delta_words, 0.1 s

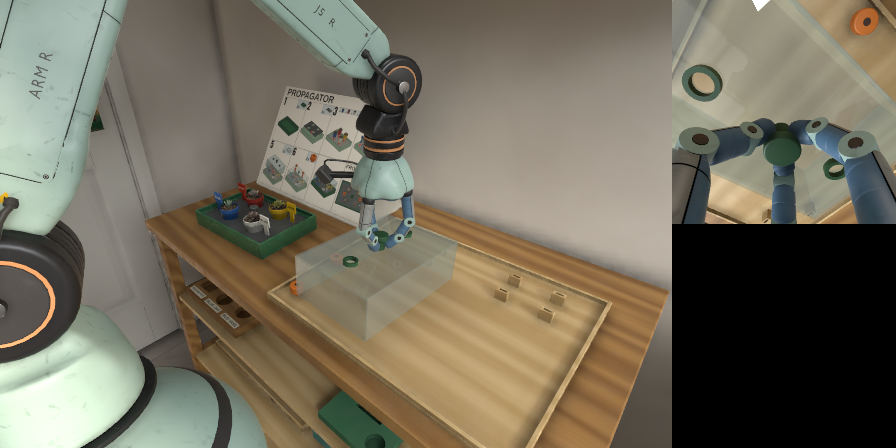R 65 346 555, 0 100 0, 60 0 80, 12, tips 0 -16 145, 10 6 146, -12 7 146. Base. Camera 474, -1 49 87, 100 3 0

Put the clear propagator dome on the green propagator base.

R left 1 up 6 away 1 close 12t500513494i480489487m519490488 B500500500
